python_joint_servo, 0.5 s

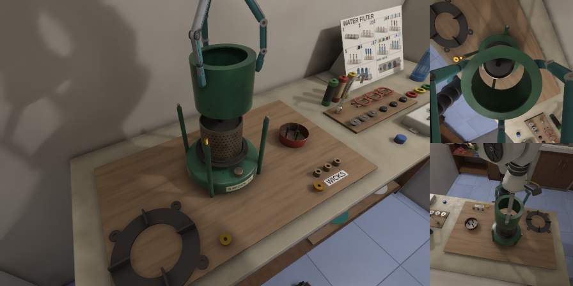R joints 121 11 -99 67 -64 98 -63, 562 56 1129, 0 -1 -100, 46 -89 1, 131, tips 0 -71 199, 62 36 199, -63 37 200. Torso joints 304. Camera 182 271 1322, 65 -32 -69, -48 -88 -5
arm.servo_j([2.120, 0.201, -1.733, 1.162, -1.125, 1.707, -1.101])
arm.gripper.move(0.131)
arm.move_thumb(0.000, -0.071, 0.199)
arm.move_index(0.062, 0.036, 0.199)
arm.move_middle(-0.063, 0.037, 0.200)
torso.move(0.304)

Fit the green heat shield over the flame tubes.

arm.servo_j([2.081, 0.203, -1.736, 1.216, -1.148, 1.652, -1.075])
arm.gripper.move(0.116)
arm.move_thumb(0.000, -0.055, 0.200)
arm.move_index(0.039, 0.023, 0.200)
arm.move_middle(-0.041, 0.024, 0.201)
